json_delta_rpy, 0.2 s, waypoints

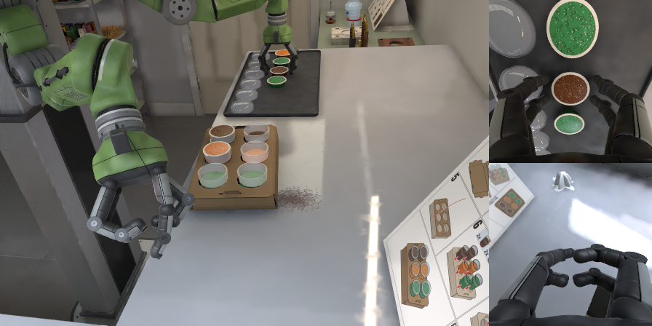R 411 -527 181, 35 -61 -71, -87 -50 0, 0, tips 0 0 147, 18 11 108, -18 11 108, -18 -11 108. L 460 433 27, -1 0 -100, 100 1 -1, 65, tips 19 40 147, 18 -41 147, -18 -41 147, -18 41 147. Base. Camera 618 -856 545, -20 80 -56, 98 17 -9

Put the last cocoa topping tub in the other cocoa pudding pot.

{"right": {"position": {"x": -0.2, "y": -0.1, "z": 0.0}, "thumb": {"thumb_x": 0.1, "thumb_y": 0.0, "thumb_z": 0.0}, "index": {"index_x": 0.0, "index_y": 0.3, "index_z": 0.2}, "middle": {"middle_x": 0.0, "middle_y": 0.1, "middle_z": 0.2}, "ring": {"ring_x": 0.0, "ring_y": -0.1, "ring_z": -0.1}}, "left": {"position": {"x": 0.3, "y": -0.1, "z": -5.6}, "rotation": {"roll": 0.1, "pitch": -0.2, "yaw": 0.0}, "thumb": {"thumb_x": 0.0, "thumb_y": 0.2, "thumb_z": 0.0}, "index": {"index_x": 0.0, "index_y": 0.5, "index_z": -0.1}, "middle": {"middle_x": 0.0, "middle_y": 0.9, "middle_z": -0.4}, "ring": {"ring_x": 0.0, "ring_y": 0.3, "ring_z": 0.0}}}
